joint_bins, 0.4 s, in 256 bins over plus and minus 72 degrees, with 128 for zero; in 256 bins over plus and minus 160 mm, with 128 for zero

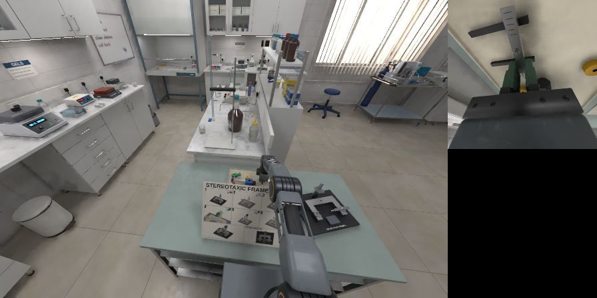R joints -1 80 42 0 51 -86, 701 6 38, 12 0 -99, -99 6 -12, 13. Torso joints 592. Base. Camera 25 178 830, 77 10 -63, 13 -99 0

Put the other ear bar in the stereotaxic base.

138 107 163 129 116 174 0 128 128 128 128
